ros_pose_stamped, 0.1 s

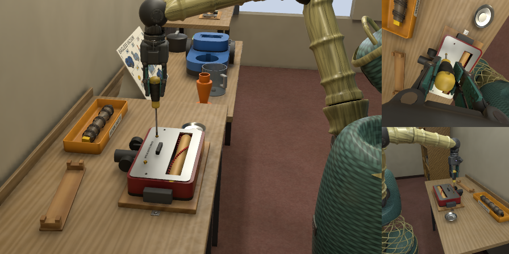R 682 -284 204, 0 2 -100, -100 -9 0, 31. Camera 432 1051 744, 9 -89 -44, -99 -11 2
pose: {position: {x: 0.6817, y: -0.2841, z: 0.2043}, orientation: {x: -0.738, y: 0.675, z: 0.005, w: 0.006}}
gripper: {position: 0.0310}

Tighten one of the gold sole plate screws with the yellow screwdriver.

pose: {position: {x: 0.6816, y: -0.2836, z: 0.2100}, orientation: {x: -0.747, y: 0.665, z: 0.002, w: 0.003}}
gripper: {position: 0.0214}
